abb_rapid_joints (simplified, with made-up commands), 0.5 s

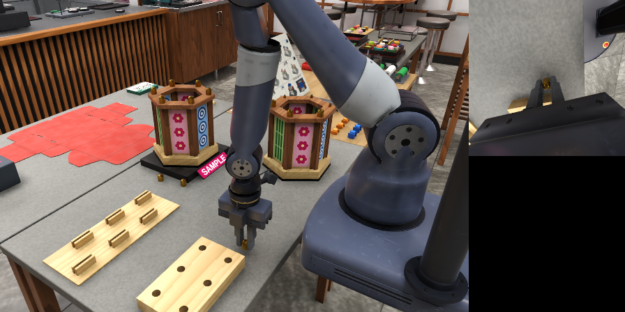R joints -23 52 121 -1 8 110, 313 106 30, -2 -1 -100, -100 -8 2, 17. Torso joints 588. Base. Camera -20 666 628, 47 -73 -49, -84 -54 -1
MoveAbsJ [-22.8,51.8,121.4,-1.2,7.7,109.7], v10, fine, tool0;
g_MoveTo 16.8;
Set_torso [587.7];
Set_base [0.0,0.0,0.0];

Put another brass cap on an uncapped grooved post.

MoveAbsJ [-7.9,34.7,125.2,-1.1,21.0,94.6], v300, fine, tool0;
g_MoveTo 0.0;
